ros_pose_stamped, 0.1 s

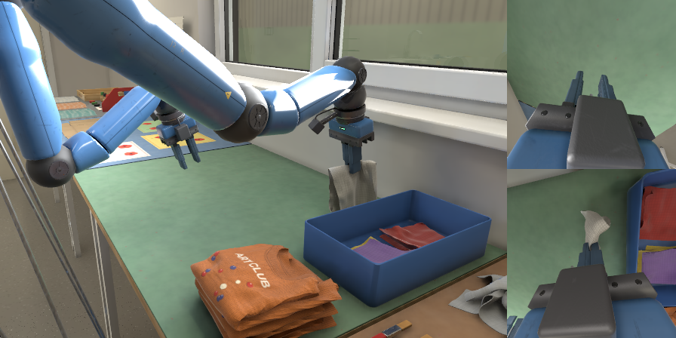R 730 -76 912, 23 5 -97, 1 -100 -5, 4. L 468 279 877, 31 0 -95, -95 1 -31, 31. Base. Camera 38 -713 1209, 52 80 -32, 84 -54 0
right_pose: {position: {x: 0.7304, y: -0.0764, z: 0.9123}, orientation: {x: -0.993, y: 0.000, z: -0.116, w: 0.023}}
right_gripper: {position: 0.0038}
left_pose: {position: {x: 0.4676, y: 0.2787, z: 0.8770}, orientation: {x: -0.694, y: 0.702, z: -0.111, w: 0.111}}
left_gripper: {position: 0.0312}
base: {forward: 0.0000, left: 0.0000, turn_left: 0.000}

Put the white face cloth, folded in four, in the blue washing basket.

right_pose: {position: {x: 0.7375, y: -0.0858, z: 0.9109}, orientation: {x: -0.993, y: 0.000, z: -0.117, w: 0.024}}
right_gripper: {position: 0.0059}
left_pose: {position: {x: 0.4675, y: 0.2788, z: 0.8771}, orientation: {x: -0.694, y: 0.702, z: -0.111, w: 0.111}}
